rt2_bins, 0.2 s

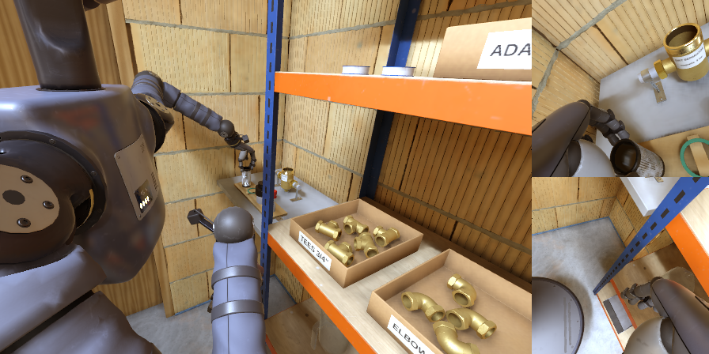R 259 1 902, -32 -21 -92, 55 75 -36, 96, tips 15 -12 123, 21 106 124, 4 106 125, -13 107 122, -28 104 102. L 347 655 954, 0 0 -100, -78 -63 0, 39, tips 15 -18 125, 24 -71 126, 6 -72 126, -10 -40 66, -21 -39 60. Base. Camera 271 -409 1374, 14 91 -40, 99 -14 3

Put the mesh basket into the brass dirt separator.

0 128 128 128 128 128 128 0 128 128 128 128 128 128 128 128 128 128 128 128 128 128 128 128 128 129 128 128 128 191 128 122 127 127 127 127 128 131 127 128 127 127 128 128 127 128 128 128
